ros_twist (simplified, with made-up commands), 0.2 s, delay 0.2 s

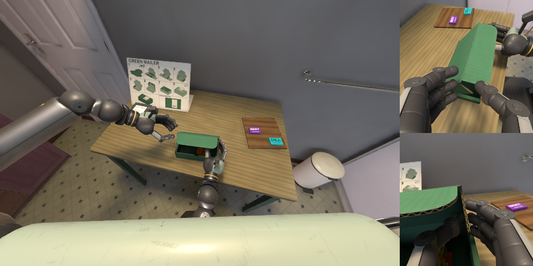R 459 -96 912, 96 -28 3, -27 -96 -3, 0, tips 0 -10 145, 23 6 146, 0 7 147, -23 9 145. L 482 115 996, 10 -76 -64, -99 -3 -12, 26, tips 0 23 145, 23 -21 146, 0 -21 146, -23 -21 146. Base. Camera 126 1 1460, 60 -2 -80, -3 -100 0

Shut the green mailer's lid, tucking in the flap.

right_twist: {linear: {x: -0.002, y: -0.001, z: 0.001}, angular: {x: 0.00, y: 0.00, z: 0.00}}
right_gripper: {position: 0.000}
right_thumb: {thumb_x: 0.000, thumb_y: 0.002, thumb_z: -0.006}
right_index: {index_x: 0.000, index_y: 0.000, index_z: 0.000}
right_middle: {middle_x: 0.000, middle_y: 0.000, middle_z: 0.000}
right_ring: {ring_x: 0.000, ring_y: 0.000, ring_z: 0.000}
left_twist: {linear: {x: -0.015, y: -0.171, z: -0.018}, angular: {x: 0.17, y: 0.07, z: -0.26}}
left_gripper: {position: 0.026}
left_thumb: {thumb_x: 0.000, thumb_y: 0.000, thumb_z: 0.000}
left_index: {index_x: 0.000, index_y: 0.000, index_z: 0.000}
left_middle: {middle_x: 0.000, middle_y: 0.000, middle_z: 0.000}
left_ring: {ring_x: 0.000, ring_y: 0.000, ring_z: 0.000}
cmd_vel: {linear: {x: 0.000, y: 0.000}, angular: {z: 0.00}}
